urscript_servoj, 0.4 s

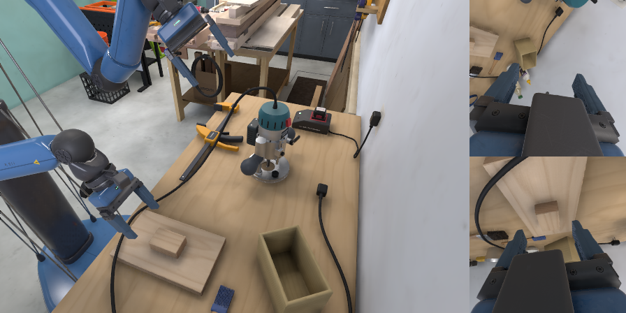R joints -21 3 101 -10 -76 -159, 542 -81 113, 50 1 -87, 0 100 0, 80. L joints -5 29 120 0 -107 122, 630 167 408, 67 -6 -74, 67 47 57, 94. Torso joints 818. Camera 883 -345 644, -27 70 -66, 93 36 0
servoj([-0.3649, 0.0564, 1.7677, -0.1803, -1.3304, -2.7819]) # right
rq_move(38) # right
servoj([-0.0883, 0.4997, 2.0986, -0.0008, -1.8636, 2.1310]) # left
rq_move(0) # left
set_torso([0.818])

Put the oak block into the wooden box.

servoj([-0.3588, 0.0704, 1.6972, -0.1792, -1.2748, -2.7765]) # right
servoj([-0.0882, 0.5009, 2.0968, -0.0006, -1.8639, 2.1311]) # left
